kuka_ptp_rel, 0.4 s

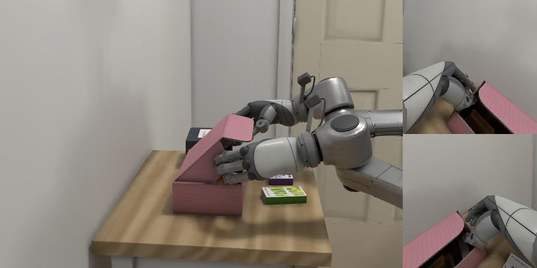R joints -19 18 -26 121 -44 -49 125, 495 -259 103, 76 36 -54, 47 -88 7, 28, tips 15 29 134, 25 74 135, 7 71 136, -11 66 130. L joints 7 9 -58 99 -56 -58 145, 539 -59 106, 64 -64 -41, -73 -68 -7, 5, tips 16 -37 134, 26 -60 136, 7 -56 136, -11 -51 131. Torso joints 805. Camera 645 935 449, -6 -96 -27, -100 6 0

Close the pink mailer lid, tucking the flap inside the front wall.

R: PTP_REL {A1 -1.11, A2 8.76, A3 -0.78, A4 5.40, A5 8.28, A6 -1.42, A7 -4.64}
R: GRIP(40.6)
R: SET_thumb({thumb_x -0.5, thumb_y -2.7, thumb_z 0.1})
R: SET_index({index_x 0.1, index_y 0.9, index_z 0.6})
R: SET_middle({middle_x 0.0, middle_y 3.9, middle_z 0.1})
R: SET_ring({ring_x 0.0, ring_y 8.9, ring_z 0.7})
L: PTP_REL {A1 0.14, A2 -0.07, A3 0.08, A4 -0.05, A5 0.20, A6 -0.02, A7 -0.15}
L: GRIP(0.0)
L: SET_thumb({thumb_x 0.1, thumb_y 1.2, thumb_z 0.6})
